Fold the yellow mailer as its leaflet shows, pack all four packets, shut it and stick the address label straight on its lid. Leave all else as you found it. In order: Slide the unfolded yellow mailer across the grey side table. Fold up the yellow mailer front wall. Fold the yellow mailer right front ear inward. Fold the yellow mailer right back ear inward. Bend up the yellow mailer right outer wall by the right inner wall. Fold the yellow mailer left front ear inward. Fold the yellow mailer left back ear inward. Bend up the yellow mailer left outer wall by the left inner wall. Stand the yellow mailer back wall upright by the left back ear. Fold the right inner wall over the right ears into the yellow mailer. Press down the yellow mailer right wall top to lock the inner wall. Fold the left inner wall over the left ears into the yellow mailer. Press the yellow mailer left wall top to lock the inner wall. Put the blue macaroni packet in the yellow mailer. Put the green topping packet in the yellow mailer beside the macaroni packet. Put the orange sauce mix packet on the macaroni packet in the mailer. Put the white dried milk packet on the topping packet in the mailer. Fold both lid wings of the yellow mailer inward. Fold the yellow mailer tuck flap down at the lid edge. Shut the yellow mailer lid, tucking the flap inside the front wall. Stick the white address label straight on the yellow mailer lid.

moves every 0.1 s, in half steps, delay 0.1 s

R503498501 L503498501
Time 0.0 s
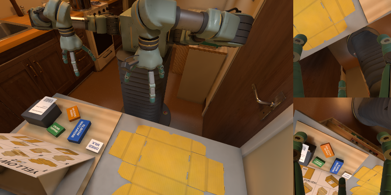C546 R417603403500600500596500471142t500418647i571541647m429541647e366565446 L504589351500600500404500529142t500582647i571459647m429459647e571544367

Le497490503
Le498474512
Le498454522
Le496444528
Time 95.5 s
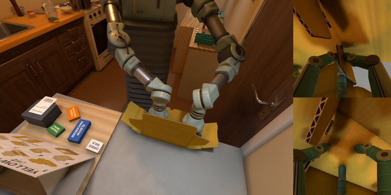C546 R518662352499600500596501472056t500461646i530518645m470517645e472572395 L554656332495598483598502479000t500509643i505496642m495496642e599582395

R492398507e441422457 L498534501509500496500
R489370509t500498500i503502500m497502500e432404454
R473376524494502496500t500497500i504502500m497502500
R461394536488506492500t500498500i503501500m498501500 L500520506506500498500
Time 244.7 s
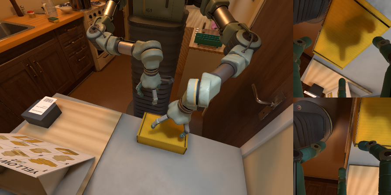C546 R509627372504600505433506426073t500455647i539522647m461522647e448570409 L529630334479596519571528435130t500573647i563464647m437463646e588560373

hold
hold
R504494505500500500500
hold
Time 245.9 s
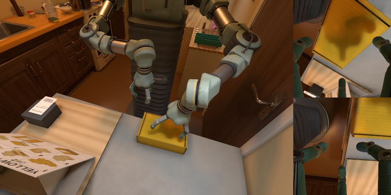C546 R498627373500600500436500423066t500459647i535520647m465521647e441570411 L528630334480596519571528435130t500573647i563464647m437463646e589560373

R349508532479484517500t500505499i494497499m506496499
R348508530477484518500t500502500i499499500m501499500
R346508531477484518500t500504499i495497499m505497499e388516585
R348506530477484518500t500501500i500500501m500500501
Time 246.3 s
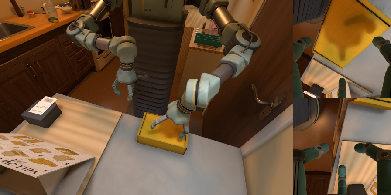C546 R478628376493599489442487420057t500462646i531518646m469518646e423572420 L528630334480596519571528435130t500573647i563464647m437463646e589560373

R346506531476484516500t500503500i496497499m505497499
R347508532475484517500t500501501i500500501m500500501
R346508531474484515500t500503500i495497499m505497499
R346508531474484515500t500509498i487493496m512493496
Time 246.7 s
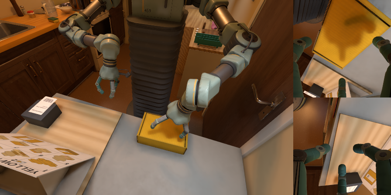C546 R452630380485596474451471418052t500465646i529517646m471517646e406574435 L528630334480596519571528435130t500573647i563464647m437463646e589560373

R346508531474484515500t500502500i499500500m501500500
R346508531474484515500t500504499i496498499m504497499
R346508531473484513500t500500501i503502502m497502502
R348506530473484513500i498499500m502499500
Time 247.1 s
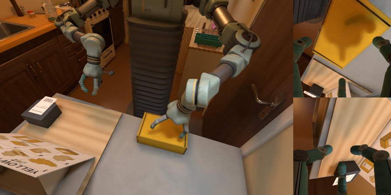C546 R429632383481590461461456419040t500470645i523514645m477513645e393574455 L528630334480596519571528435130t500573647i563464647m437463646e589560373

R345506529473484513500t500506499i492495498m508495498
R345506529472484511500t500500501i500499500m501500500
R347508528472484511500t500505499i495497499m505497499
R352508528472484511500t500498501i506503502m494503502
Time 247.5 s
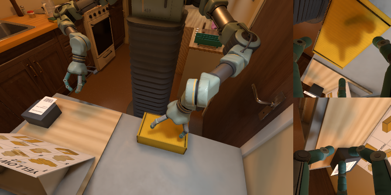C546 R405633387480582447470443423033t500473646i520511645m480512645e383569475 L528630334480596519571528435130t500573647i563464647m437463646e589560373

R358506528473484509500
R368504526475484508500i505503502
R382504524477486507500
R418502516
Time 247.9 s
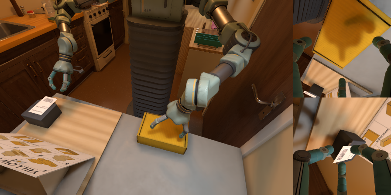C546 R384634390481574435479432429040t500472646i524514647m476514646e379563490 L528630334480596519571528435130t500573647i563464647m437463646e589560373

R453500511
hold
hold
hold
